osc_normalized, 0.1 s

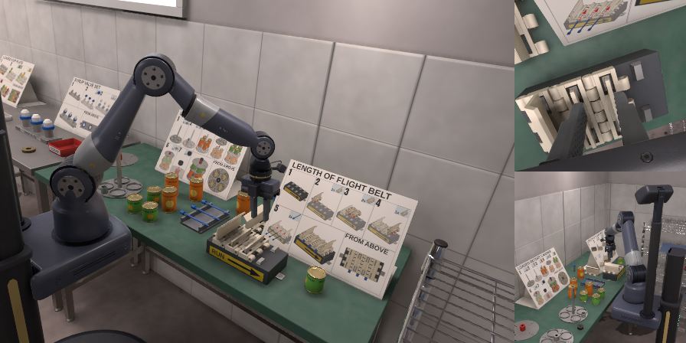R 393 -401 143, -1 -13 -99, 0 -99 13, 32. Base. Camera -426 -869 693, 79 48 -39, 56 -82 11

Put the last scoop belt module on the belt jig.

[0.118, 0.088, 0.016, -0.071, 0.003, 0.000, 0.41, 0.000, 0.000, 0.000]
